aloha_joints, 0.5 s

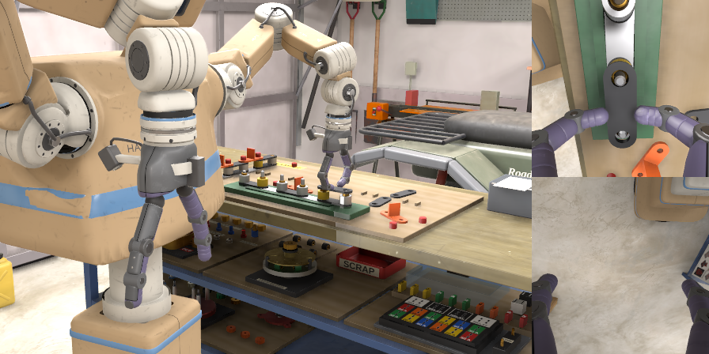R joints -14 142 26 124 -58 40 65, 309 -354 188, 0 0 -100, 0 100 0, 126, tips 0 -74 146, 0 74 147. L joints 12 116 -22 127 -67 14 18, 217 507 66, -1 1 -100, 25 97 0, 24, tips 0 21 131, 0 -19 131. Torso joints 467. Base. Camera 692 -953 469, -40 89 -24, 91 41 1
[0.204, 2.028, -0.380, 2.212, -1.165, 0.252, 0.309, 0.19, 0.000, 0.021, 0.131, 0.000, -0.019, 0.131, -0.242, 2.471, 0.449, 2.161, -1.016, 0.690, 1.134, 1.00, 0.000, -0.074, 0.146, 0.000, 0.074, 0.147, 0.467, 0.000, 0.000, 0.000]

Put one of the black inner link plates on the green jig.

[0.192, 2.011, -0.389, 2.211, -1.158, 0.226, 0.310, 0.07, 0.000, 0.016, 0.128, 0.000, -0.010, 0.127, -0.242, 2.472, 0.449, 2.160, -1.016, 0.690, 1.133, 1.00, 0.000, -0.074, 0.146, 0.000, 0.074, 0.147, 0.467, 0.000, 0.000, 0.000]
